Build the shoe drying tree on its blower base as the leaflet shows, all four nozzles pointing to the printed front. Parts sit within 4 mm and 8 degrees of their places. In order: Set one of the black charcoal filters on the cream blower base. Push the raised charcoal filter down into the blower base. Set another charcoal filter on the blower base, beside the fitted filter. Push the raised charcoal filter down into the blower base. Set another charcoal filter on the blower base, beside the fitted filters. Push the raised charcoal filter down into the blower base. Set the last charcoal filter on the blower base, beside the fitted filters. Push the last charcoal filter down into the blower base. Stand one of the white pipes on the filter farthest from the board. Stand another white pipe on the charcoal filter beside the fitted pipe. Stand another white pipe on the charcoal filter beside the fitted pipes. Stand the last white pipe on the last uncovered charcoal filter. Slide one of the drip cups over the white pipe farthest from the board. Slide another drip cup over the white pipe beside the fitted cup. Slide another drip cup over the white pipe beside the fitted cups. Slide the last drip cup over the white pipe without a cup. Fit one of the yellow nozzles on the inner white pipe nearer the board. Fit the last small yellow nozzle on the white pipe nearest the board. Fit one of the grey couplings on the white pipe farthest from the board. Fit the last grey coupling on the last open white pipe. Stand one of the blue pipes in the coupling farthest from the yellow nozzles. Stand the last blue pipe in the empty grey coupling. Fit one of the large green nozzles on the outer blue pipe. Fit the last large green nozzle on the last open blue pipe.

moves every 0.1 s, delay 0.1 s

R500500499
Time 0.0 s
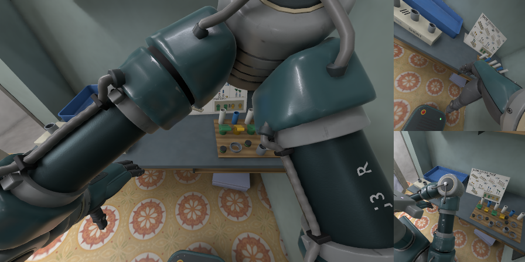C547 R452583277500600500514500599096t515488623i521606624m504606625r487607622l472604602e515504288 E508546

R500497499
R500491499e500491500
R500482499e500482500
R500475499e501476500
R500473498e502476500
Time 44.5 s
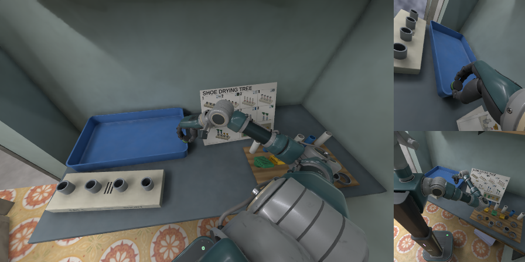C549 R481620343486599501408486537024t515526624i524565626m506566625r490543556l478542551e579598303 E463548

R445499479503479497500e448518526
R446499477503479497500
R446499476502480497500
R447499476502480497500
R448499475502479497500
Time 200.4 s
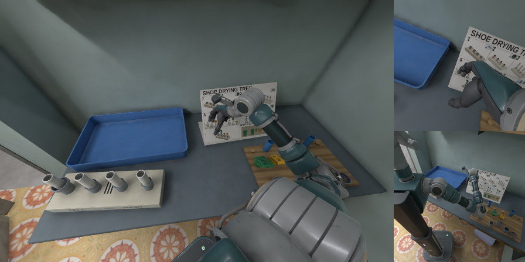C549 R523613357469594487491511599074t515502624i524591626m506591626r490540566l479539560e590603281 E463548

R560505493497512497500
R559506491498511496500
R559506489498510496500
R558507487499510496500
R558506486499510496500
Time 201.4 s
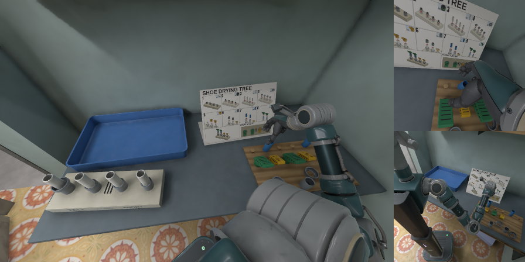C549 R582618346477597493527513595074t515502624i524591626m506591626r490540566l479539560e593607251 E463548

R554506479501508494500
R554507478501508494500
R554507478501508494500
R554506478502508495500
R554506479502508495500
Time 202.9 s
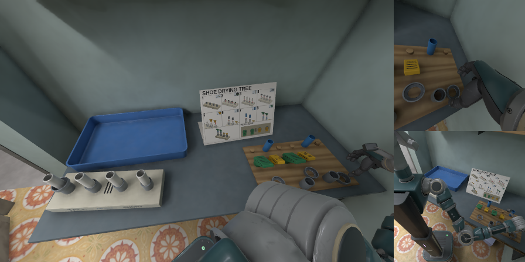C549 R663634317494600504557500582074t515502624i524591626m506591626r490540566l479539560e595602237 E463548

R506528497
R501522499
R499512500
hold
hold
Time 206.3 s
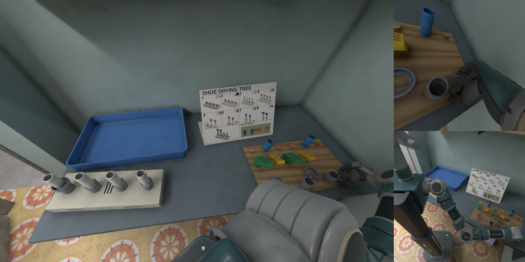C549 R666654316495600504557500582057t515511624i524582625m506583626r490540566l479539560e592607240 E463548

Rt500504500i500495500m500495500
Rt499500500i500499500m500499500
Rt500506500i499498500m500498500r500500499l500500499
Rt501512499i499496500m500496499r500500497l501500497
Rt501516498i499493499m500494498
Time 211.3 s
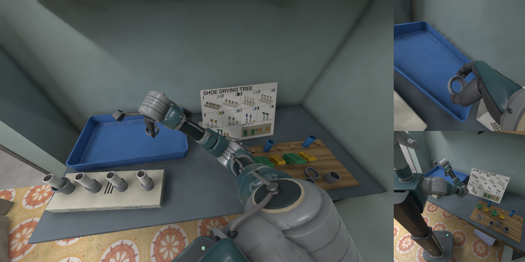C549 R446608346491600499461498592051t515513624i524578626m507580625r490543556l478542551e526608315 E463548

R444494476500491499500t502516498i499492499m499493499
R446494472500491499500
R449495468500491499500
R453495462500491499500e464488497
R456495457500492500500e470479505
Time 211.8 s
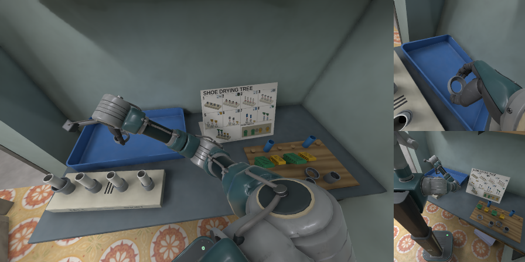C549 R422606334493600497449499586051t516513624i524579625m506580625r490543556l478542551e507605314 E463548

R460495454500494500500e474472510
R463496453500495500500e473469509
R465497453e472467506
R467498455499498500500e471467503
R472501462e473474498
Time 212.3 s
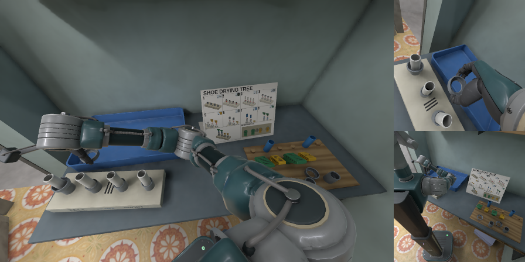C549 R402604312494600497441499581051t516513624i524579625m506580625r490543556l478542551e493592317 E463548

R478505469500499500500e478488492
R486512480e487500491
R493516489
R499512497
hold
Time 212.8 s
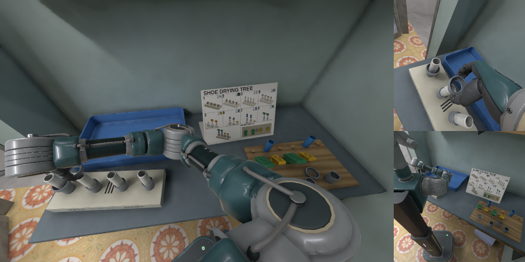C549 R394609302495600496441500580051t516513624i524579625m506580625r490543556l478542551e484586315 E463548

Rt500516498m500493499
hold
hold
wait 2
R501500498
hold
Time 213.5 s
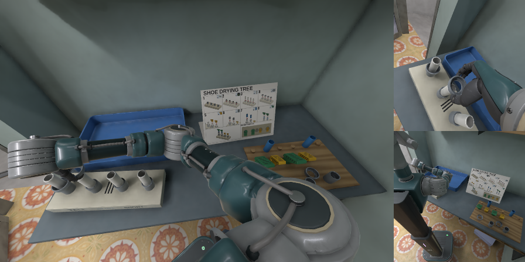C549 R394610302494600496441500580051t515513624i524579625m506580626r490543556l478542551e484587314 E463548

R501500498
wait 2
R499504497
R499509497501500499500
R499512497
R499511498
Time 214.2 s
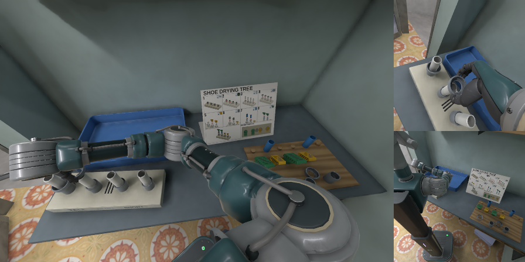C549 R394612301495600497441500580051t515513624i524579625m506580626r490543556l478542551e484588314 E463548

R499509498
R500508498
R500508498
R501509499
R500512499
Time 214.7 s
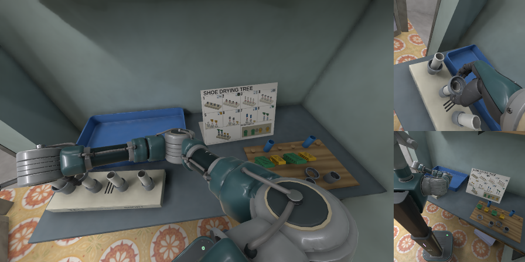C549 R394616301495600497441500580051t515513624i524579625m506580626r490543556l478542551e485590313 E463548

R500516499
R500520499
R500522499
R501523499
R501520499
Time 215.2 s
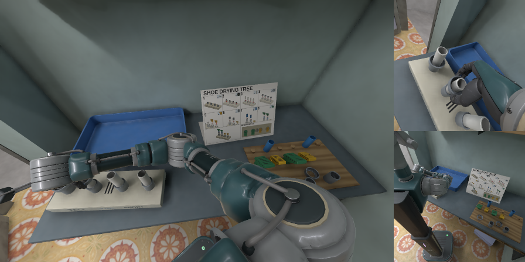C549 R394625301495600497440500580051t515513624i524579625m506580626r490543556l478542551e487594312 E463548

R500517499e503504499
R500514499
R500511499
R500507499
R500503499
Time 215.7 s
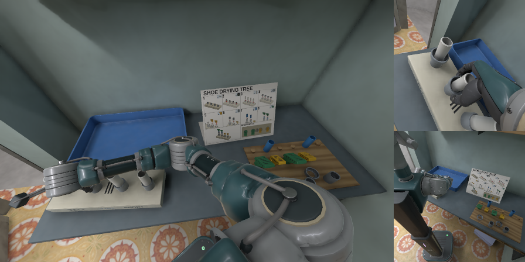C549 R394634301495600497440500580051t515513624i524579625m506580626r490543556l478542551e489597311 E463548

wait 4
Rt501508499i499496499m500496499
Rt500501500i500500501m500499500
R500501499t500499500i500501500m500501500
Rt500499500i500502500m500502500
Rt500498500i500502500m500503500
Rt500497500i500503500m500503500
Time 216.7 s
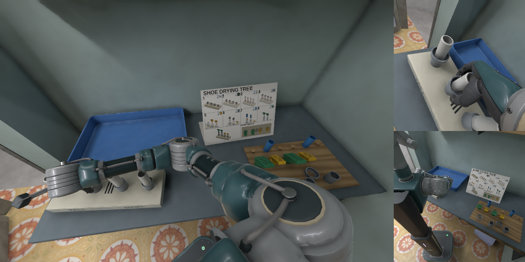C549 R394635301495600497440500580055t515511624i524581626m506582626r490543556l478542551e489598310 E463548

Rt500492500i500508500m500507500r500499504l500499503
Rt500492500i500509500m500508500
Rr500498507l501498506
hold
Rr500501503l500500503
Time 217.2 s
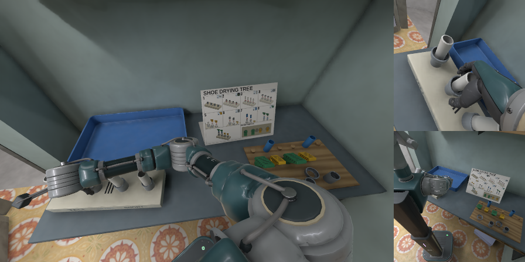C549 R394635301495600497440500580073t515503624i524590626m506591626r490541562l479540556e489598310 E463548

Rr500500502l500500502
R500493499r500500502l500500502
R500481499
R500467498r500499501
R500456498r500499501
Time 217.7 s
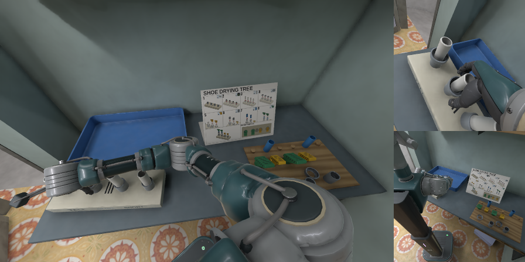C549 R394632301495600497440500580074t515502624i524591626m506591626r490541565l479540559e488597311 E463548

R507453502e495479511
R517455508501499500500
R531467515501498501500
R542483520501496502500
R547496523502496502500
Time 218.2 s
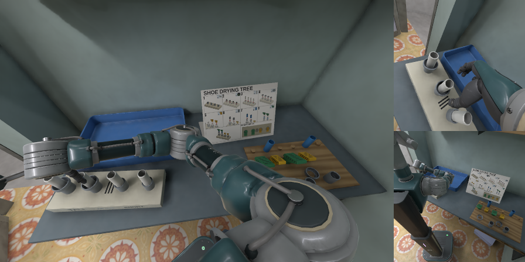C549 R400611304494600498440498580074t515502624i524591626m506591626r490540566l479540559e490589317 E463548

R545502523502497501500e551503519
R539504519501498501500e546501515
R532503516
R522503510500499500500
R511501505
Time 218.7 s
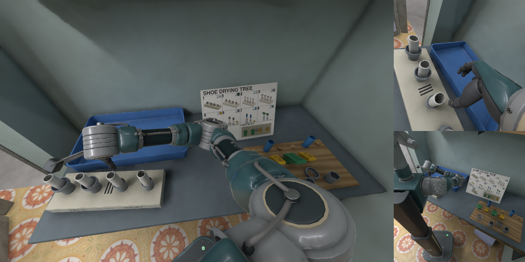C549 R421611315491600499436495577074t515502624i524591626m506591626r490540566l479540559e513591326 E463548

hold
R499500498
hold
hold
hold
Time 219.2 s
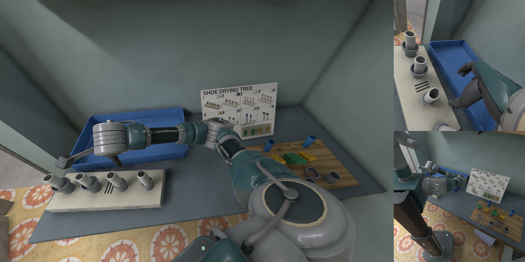C549 R424611316492600499435495576074t515502624i524591626m506591626r490540566l479540559e516591326 E463548

Re498508495
Re495523485
Re492534477
R500499499e490537472
Re488536469
Re486534466
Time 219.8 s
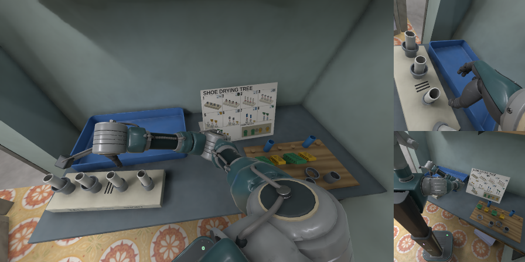C549 R424611316492600499435495576074t515502624i524591626m506591626r490540566l479540559e514602319 E463548

Re485531465
R500500499e488522472
Re494511485
hold
hold
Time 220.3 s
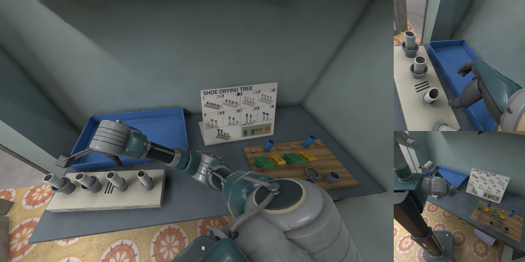C549 R424611316492600499435495576074t515502624i524591626m506591626r490540566l479540559e508615305 E463548

hold
hold
R512503507
R526506517
R541508525499499501500
R548508527498497502500
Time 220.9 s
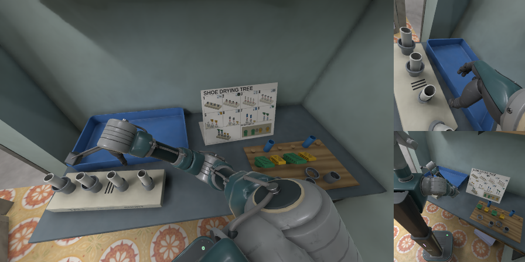C549 R431613321492600499435495576074t515502624i524591626m506591626r490540566l479540559e518616306 E463548

R552509526497495502500
R553509523497494503500
R555508520496494503500
R557508518496494503500
R558507516496493503500
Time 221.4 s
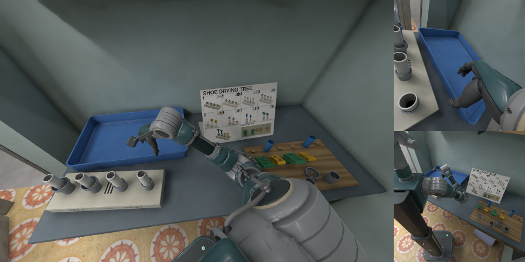C549 R457617333488599492429497570074t515502624i524591626m506591626r490540566l479540559e550616304 E463548

R558507513496493504500
R559506510496493504500
R560506507497494504500
R560505504497494503500
R560504502498494503500e539489465
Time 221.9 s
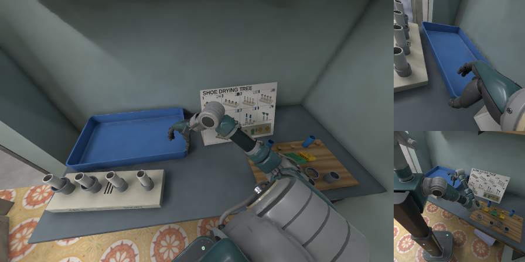C549 R486620338483597484421496561074t515502624i524591626m506591626r490540566l479540559e579608291 E463548

R560504501498493502500e529494464
R560504498499493501500
R560503496500493500500
R560503494501493500500
R559503493501493499500
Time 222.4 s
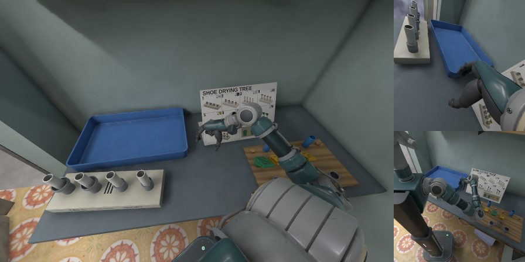C549 R512621339481596480415494552074t515502624i524591626m506591626r490540566l479540559e590606277 E463548

R559504492502493498500
R559503490503493497500
R558503488503493497500
R557501486504493497500
R557501483504493496500
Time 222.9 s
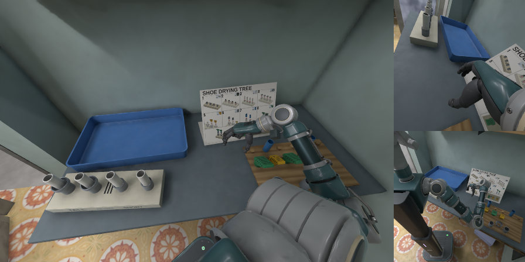C549 R542622335485597483409493541074t515502624i524591626m506591626r490540566l479540559e595604263 E463548

R556500479504493495500
R554500475504493495500
R550499469503493496500
R547499463503493496500
R543506460503494496500
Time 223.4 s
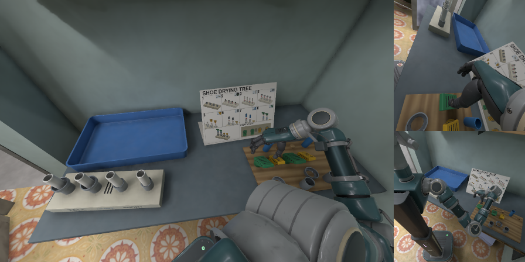C549 R572621324493599490404496528074t515502624i524591626m506591626r490540566l479540559e598601246 E463548

R539517461502495496500
R530531469501496497500
R520541479500497498500
R509543488
R503539494
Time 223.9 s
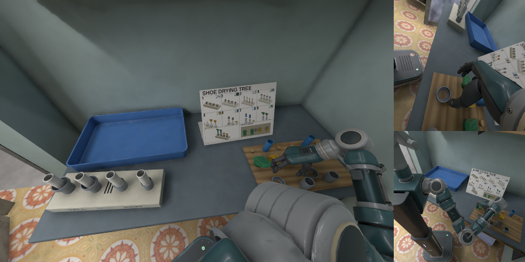C549 R588631310498600494402499521074t515502624i524591626m506591626r490540566l479540559e595602235 E463548

R500531498
R499523500
R498512500
R498504500
hold
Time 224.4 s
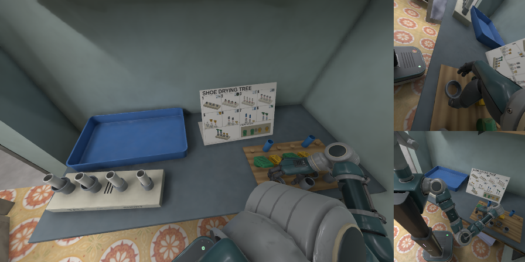C549 R590646308498600493402499520074t515502624i524591626m506591626r490540566l479540559e591606233 E463548

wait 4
R497500501
hold
hold
hold
R500509502
